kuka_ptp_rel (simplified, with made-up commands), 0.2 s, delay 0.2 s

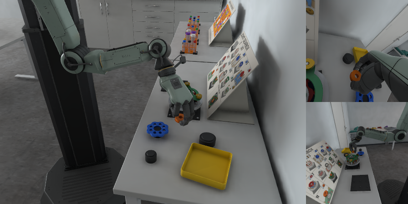R joints -64 8 98 -27 -82 48, 385 439 77, -1 0 -100, 97 24 -1, 33, tips 19 31 148, 31 82 150, 8 83 149, -13 52 67. Torso joints 730. Base. Camera 1046 167 603, -81 20 -54, 25 97 -2

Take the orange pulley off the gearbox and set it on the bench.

PTP_REL {A1 0.01, A2 0.28, A3 -3.20, A4 -1.04, A5 1.50, A6 3.22}
GRIP(17.7)
